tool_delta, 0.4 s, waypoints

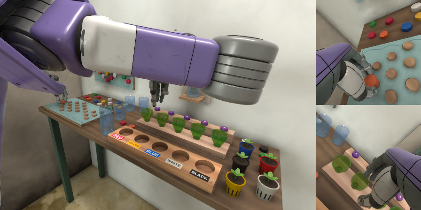R 5 222 616, 0 100 0, 33 0 94, 41, tips 15 19 124, 24 75 125, 6 75 125, -10 40 66. L -558 346 906, 0 100 0, -7 0 -100, 24, tips 15 -27 124, 24 -65 125, 6 -66 125, -10 -44 56. Base. Camera 1189, 1 36 93, 100 -4 0

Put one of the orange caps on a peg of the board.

R500500500500500500499t500501500i500500500m501500500r500500500 L500500511500500500504t500502500i500497500m500497500r500500500 B500500500
